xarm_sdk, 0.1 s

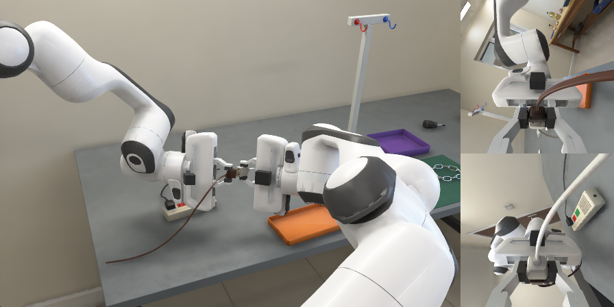R 702 37 153, -21 98 -8, -28 -14 -95, 25. L 648 56 167, 28 -96 6, -28 -14 -95, 22. Camera -153 -465 753, 74 47 -48, 54 -84 1
right.set_servo_cartesian([701.8, 36.9, 153.4, -94.8, 17.4, 10.5])
right.set_gripper_position(261)
left.set_servo_cartesian([647.8, 56.4, 166.6, -86.2, -18.2, -164.8])
left.set_gripper_position(234)

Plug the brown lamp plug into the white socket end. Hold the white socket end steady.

right.set_gripper_position(0)
left.set_servo_cartesian([648.5, 56.4, 166.2, -86.3, -18.2, -164.8])
left.set_gripper_position(3)
